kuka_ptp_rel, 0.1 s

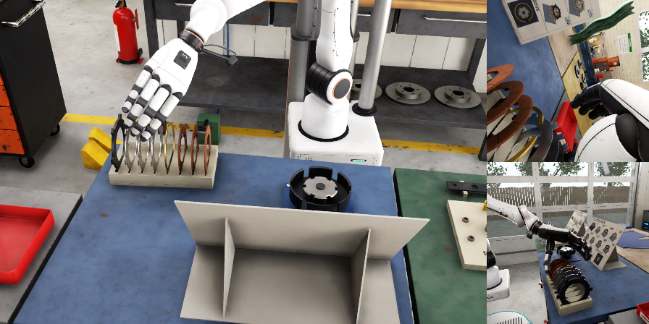R joints 54 -3 105 27 32 -97, 472 -485 165, 10 -61 -79, 99 0 12, 136, tips 21 -25 170, 30 158 172, 6 158 173, -18 159 167, -40 156 140. Torso joints 349. Base. Camera 1537 -221 850, -79 -3 -61, -4 100 1

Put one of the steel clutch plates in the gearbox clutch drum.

PTP_REL {A1 0.03, A2 0.01, A3 0.84, A4 1.19, A5 -0.79, A6 -0.90}
